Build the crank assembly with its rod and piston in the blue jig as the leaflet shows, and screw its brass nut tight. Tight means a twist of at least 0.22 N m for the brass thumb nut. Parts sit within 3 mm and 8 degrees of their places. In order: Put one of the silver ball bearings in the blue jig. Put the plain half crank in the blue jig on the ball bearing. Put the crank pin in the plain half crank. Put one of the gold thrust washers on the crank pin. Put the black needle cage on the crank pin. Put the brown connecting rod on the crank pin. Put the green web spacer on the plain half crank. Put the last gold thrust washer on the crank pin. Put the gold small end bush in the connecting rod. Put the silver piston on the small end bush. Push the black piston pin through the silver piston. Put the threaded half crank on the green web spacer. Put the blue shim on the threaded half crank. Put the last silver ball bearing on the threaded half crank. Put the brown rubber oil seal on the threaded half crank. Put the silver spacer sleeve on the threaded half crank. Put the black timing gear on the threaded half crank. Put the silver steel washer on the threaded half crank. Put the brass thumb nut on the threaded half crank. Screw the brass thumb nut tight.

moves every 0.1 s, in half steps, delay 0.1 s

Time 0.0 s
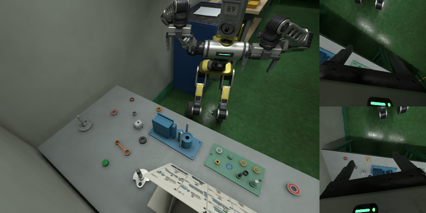C548 R520606448500600500597500478110e509583511 L613618409500600500597500477110e671596436

hold
R500496500 L500496500
R500486500e500486500 L500486500e500486500
R500470500e499470502 L500470500e500470500
R500458500e500458500 L500456500e500458500
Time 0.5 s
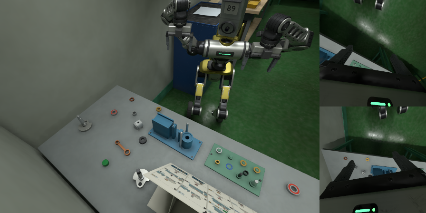C548 R520604448500600500597500478110e509582511 L613616409500600500597500477110e671595436

R500448500e504454498 L500448500e496454502
R500448500e504454498 L500450500e496454502
R500456500e501458498 L500456500e500458500
R500458500e500458500 L500458500e500458500
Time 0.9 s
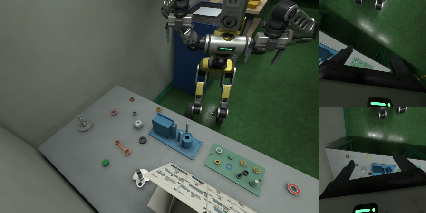C548 R520593448500600500597500477110e509573511 L613605409500600500597500477110e670585437

R500458500e500458500 L500458500e500458500
R500460500e499458502 L500460500e500458500
R500458500e500458500 L500458500e500458500
R500460500e500458500 L500460500e500458500
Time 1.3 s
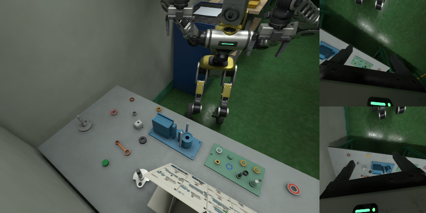C548 R520585448500600500597500477110e509564511 L613596409500600500597500477110e670576437

R500460500e500460500 L500460500e500460500
R500464500e497462501 L500466500e503462499
R500474500e494464503 L500474500e506466497
R500488500 L500488500
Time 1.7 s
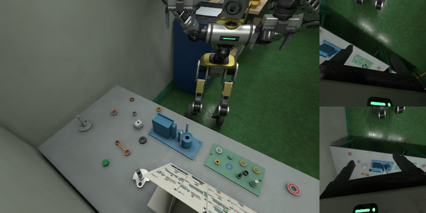C548 R520576448500600500597500478110e509555511 L613588409500600500597500477110e671568437

hold
hold
hold
hold
hold
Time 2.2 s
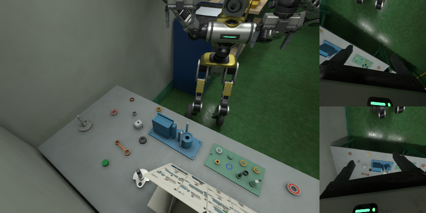C548 R520576448500600500597500478110e509553511 L613587409500600500597500477110e671565436

hold
R502496497496502502500
R504492493490506506500
R506486490484510507500
R506482485479512509500
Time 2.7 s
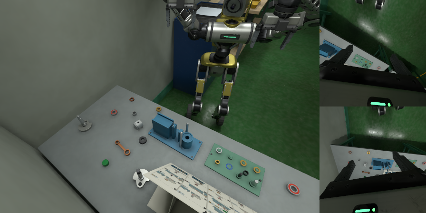C548 R521574447497600495597501475110e509552512 L613587409500600500597500477110e671565436

R500478488476514509500
R480482507481520505500e500496537
R457490526488526500500e492502546
R444494537490530497500e487510550
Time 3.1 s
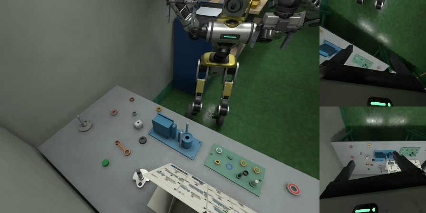C548 R518571446491598482592502462110e510551517 L613587409500600500597500477110e671565436

R440498544491532495500e485516551
R438502548492534493500e484520556
R435508553491536492500e483522557
R434512555490538490500e482528559
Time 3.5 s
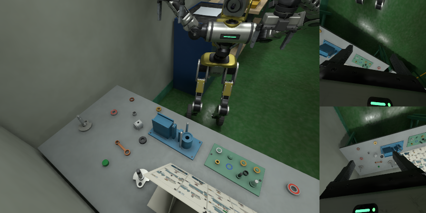C548 R505571456490597478580495441110e507554528 L613587409500600500597500477110e671565436

R436520555491538488500e481536558
R438528556493538484500e480540555
R441536554492538482500e479546553
R446544550492536482500e478552550
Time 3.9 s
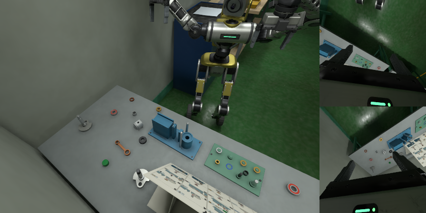C548 R492576468493596473559482421110e503562541 L613587409500600500597500477110e671565436

R454552545493534480500e477558544
R462560538495532476500e476560537
R470566529498530476500e476564530
R478568518498526476500e475566520
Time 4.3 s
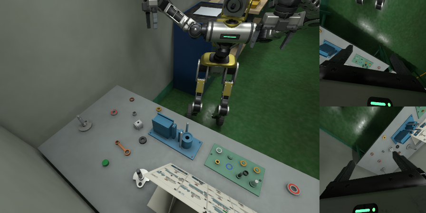C548 R483588477502595469534470411110e498574551 L613587409500600500597500477110e671565436

R487570506498522476500e473568510
R498570496500520477500e474566501
R507568488503516479500e474564492
R516562477503512479500e475560483
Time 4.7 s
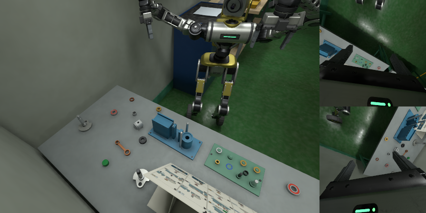C548 R481603478514593466513465407110e492589554 L613587409500600500597500477110e671565436

R524558470504510481500e476556477
R532554465507506483500e477548468
R540552463511500485500e475546458
R547546462511496488500e477538452
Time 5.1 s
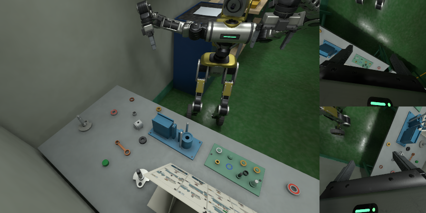C548 R486615471524592469503467406110e487601549 L613587409500600500597500477110e671565436

R550538462514496492500e479528449
R550532464514496496500e481518448
R551526467513494501500
R549520471513494505500
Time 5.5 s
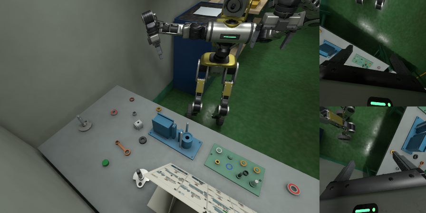C548 R497623463529593479505477403110e483607539 L613587409500600500597500477110e671565436

R545514473512494507500e493498448
R541512477511496509500e494488455 Le503496499
R538508482512496511500e498482460
R534504485510498515500e501480459
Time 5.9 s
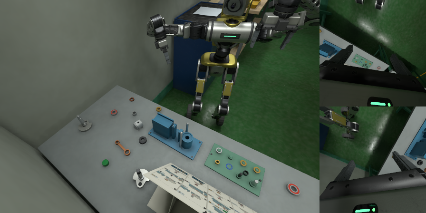C548 R506626458525596488509486401110e481607528 L613587409500600500597500477110e672565436

R529502486510498515500e501476462
R523502492508500514500e502478473
R519500495505500515500e503476474
R514500496505500515500e503480479
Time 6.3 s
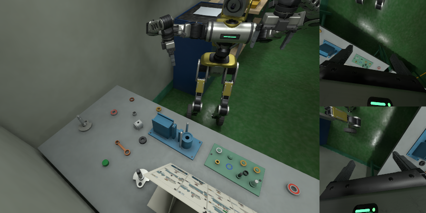C548 R512627455514599496511494401110e481602520 L613587409500600500597500477110e671565436

R511498497506502513500e504478481
R508498498505502512500e503480486
R505498499501502510500
R503498499502500508500
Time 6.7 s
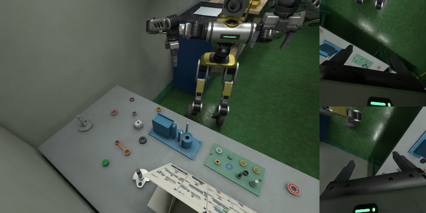C548 R514626455504600499511499401110e481598516 L613587409500600500597500477110e671565436

R502498501501500505500e503488495
R503500499e503488499
hold
R500500500502500501500
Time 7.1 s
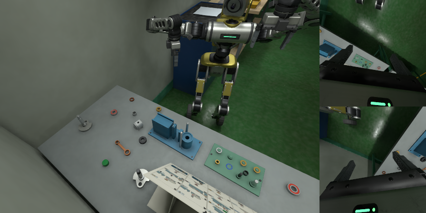C548 R515626455500600500510500401110e482596515 L613587409500600500597500477110e671565436

hold
R500500500500500500500
hold
B502500496
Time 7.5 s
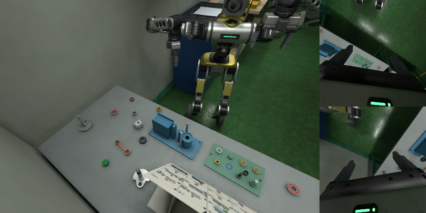C548 R515626455500600500510500401110e482595514 L613587409500600500597500477110e671565436

B507500487
B514500474
R498502499 L497502498 B521499461
R497502501 B527499450
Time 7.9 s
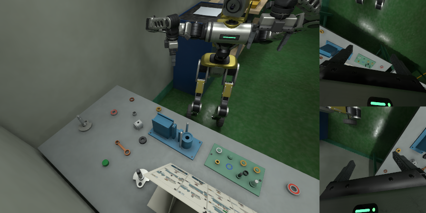C548 R511626456500600500505500400110e481595517 L606587405500600500596500472110e668565431

L496500500 B532498441
B536498433
B538497427
R499500502500502500500 B540497423
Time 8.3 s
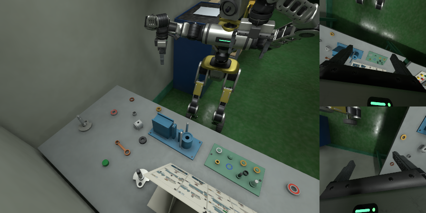C548 R496626463500600500487500401110e478596527 L581587395500600500589500455110e647565411

B541497423
B540497425
B538498429
R500500500 B534498434
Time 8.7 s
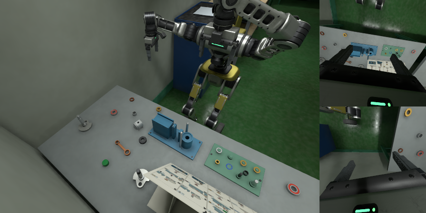C548 R480626474500600500464500407110e478596541 L547587389500600500577500436110e616565389

B530498442
B525498453
B519499465
R501498498 L503500499 B512500477
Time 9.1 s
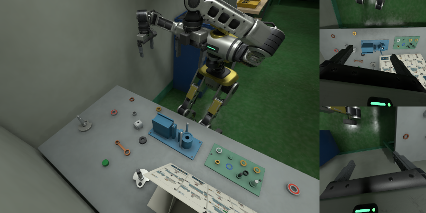C548 R471626484500600500449500414110e479596551 L523587389500600500566500425110e589565378

hold
R501500498500498500500 B505500505
R503500499 L503500499 B513500520
B525501535
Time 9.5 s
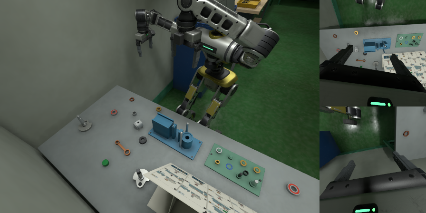C548 R469626484500600500449500414110e479596552 L520587389500600500564500424110e582565375

R497502494 L498502492 B534502548
B542502559
B547503567
L500502500 B550503572
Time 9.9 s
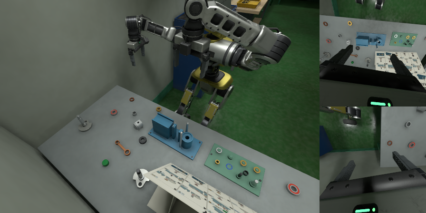C548 R458626455500600500462500407110e460595528 L523587368500600500575500434110e587565367

B551503573
L503500499 B549503570
B545503564
B538503555
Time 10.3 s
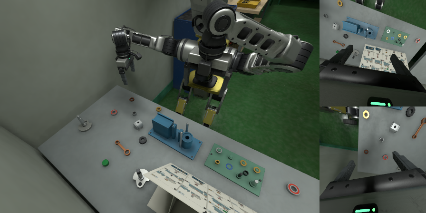C548 R450626413500600500483500402110e437595484 L533587342500600500588500452110e596565354

L501498503 B530502544
B520501530
L498498503 B510500515
R500498504
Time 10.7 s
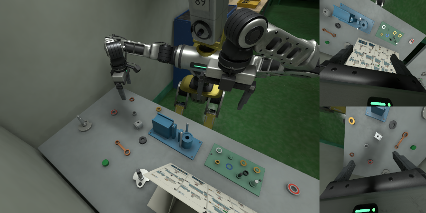C548 R451626389500600500494500400110e428595455 L541587329500600500593500462110e603565347

hold
L499500502
hold
hold
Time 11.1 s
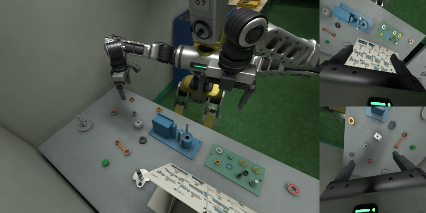C548 R451626390500600500494500400110e428595454 L541587329500600500593500462110e603565347

hold
R485506498500502500460 L512510495500496500460e516498500
R465514496501504503460 L525524489500490500460e533504498
R437526494501506505460 L546544480500484500460
R414534490502508508466 L562562476500478500500
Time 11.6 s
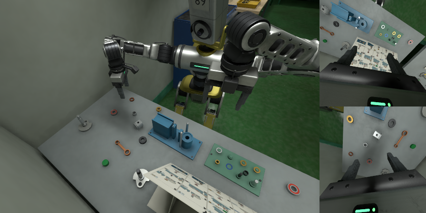C548 R447627389500600500493500400070e428596454 L543589328500600499594500466072e606565346

R399540488502512508500 L572572470500474500500
R394542488502512508500 L575574469500472500500
R394542488501512510500 L575574469502472501500
R394542488501510510500 L575574469502472501500e573540505
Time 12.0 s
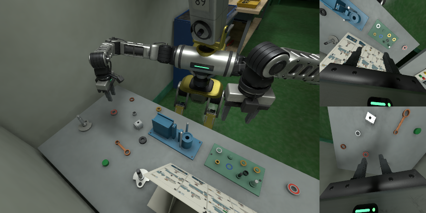C548 R427635387495600502486501401036e427600455 L558604322500600499599500483062e622573344

R394542488501510510500 L576574468500472500500
R394542488503512511500 L576574468498472499500
R392542487500512512500e499496469 L575574469501472498500
R393542485500510512500 L575574469501472498500
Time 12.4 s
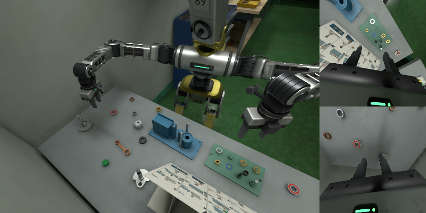C548 R405644384489599505477502403036e427601451 L574620315500600499600500504062e637583345

R395540486500510512500 L575574469500472500500
R403538488501510510500 L576574468500474500500
R426528492500508507500 L576574468500474500500e543536522
R451518493499504506500 L575574469500472500500e539530525
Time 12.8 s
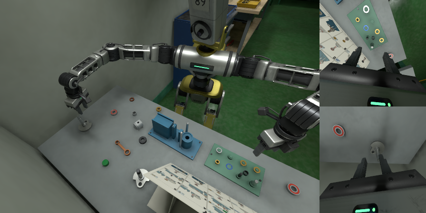C548 R383653382483598507469501405036e427601442 L590636308500600500597500524062e649593349

R475508495 L575574469500472500500
L576574468498472499500
L578574469498472499500
L577574470500472500500
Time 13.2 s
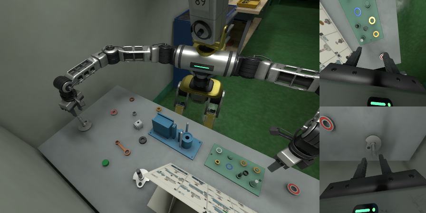C548 R376656381481598507468500405036e427602438 L606652301500600500590500544062e656600354

L575574469500472500500
L573574468498472499500
L572572470498474499500
L569566473500476500500
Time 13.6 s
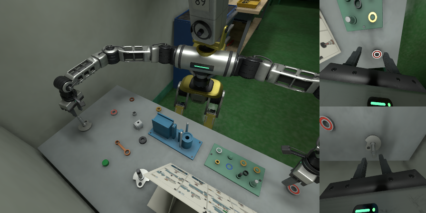C548 R376656381480598507468500405036e427602438 L623668295500600500579500562062e659605357

L554550478500480500500
L534532485500488500500
R500500500 L514514492498494499500
L504504498
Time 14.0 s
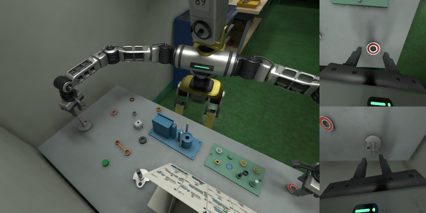C548 R376656381480598507468500405036e427602438 L634679290500600501569500572062e659608356

hold
hold
hold
L499508502
L498520503
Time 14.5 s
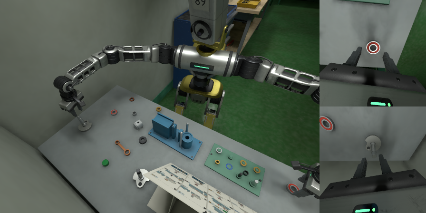C548 R376656381480598507468500405036e427602438 L635680290500600500568500573062e659608356

L500532504
L499538502e492504493
L500532500e492500493
L500520500
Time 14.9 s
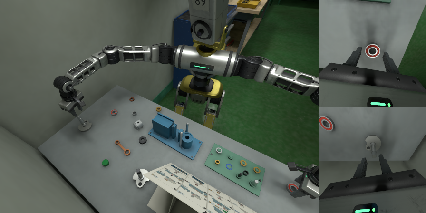C548 R376655381480598507468500405036e427602438 L635686290500600500568500573062e658609355

hold
L500504500
L500502500500500500460
L500500500500500500460
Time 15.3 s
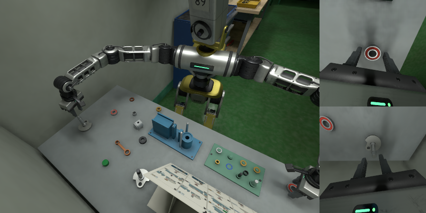C548 R376655381480598507468500405036e427602438 L635689290500600500568500573062e658609354

L500498500500500500460
L500500500500500500490
L500498500500500500490
L500484500500500500490
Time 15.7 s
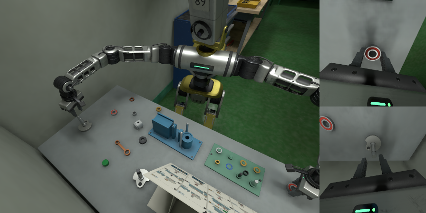C548 R376655381480598507468500405036e427602438 L635689290500600500568500573045e658609354

L497470501
L488468505
L475470511
L453474526500498500500
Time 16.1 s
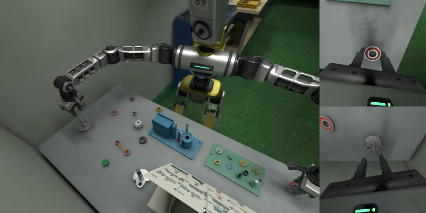C548 R376655381480598507468500405036e427602438 L633684291500600500568500573045e659608355

L431474536
L415474544500496500500
L407474546502496501500
L406474548502496501500e484484484
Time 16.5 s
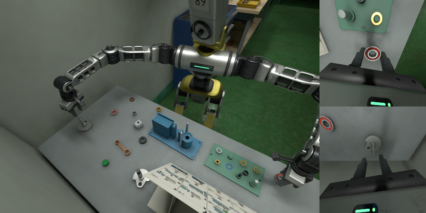C548 R376655381480598507468500405036e427602438 L618678299500600499567500575045e659607356

L406474548502496501500
L405474549500496500500
L405476549500496500500
L403476548500496500500
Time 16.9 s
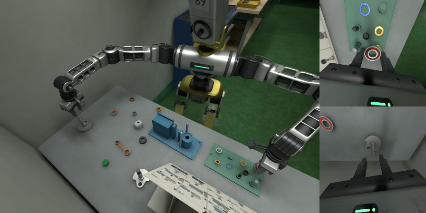C548 R376656381480598507468500405036e427602438 L597673310501600500564500576045e655604352

L403476548502496501500e454478464
L405478549502496501500e443472463
L406476548
L406478548500496500500
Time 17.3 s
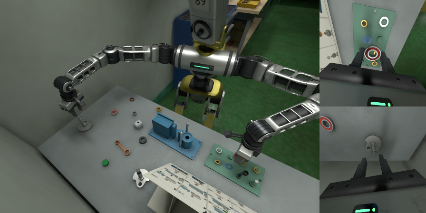C548 R376656381480598507468500405036e427602438 L577668320501600500562500578045e645600345

L405476549
L405478549499496502500
L405478549501496503500
L404478547502496501500e411478479
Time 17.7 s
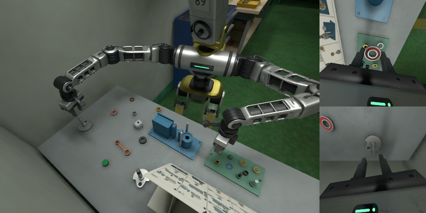C548 R376655381480598507468500405036e427602438 L556663331500600500560500580045e629595337

L404476547500496500500e402474486
L407476546500496500500e407474493
L415478544499496502500e413484499
L434484534e435490502
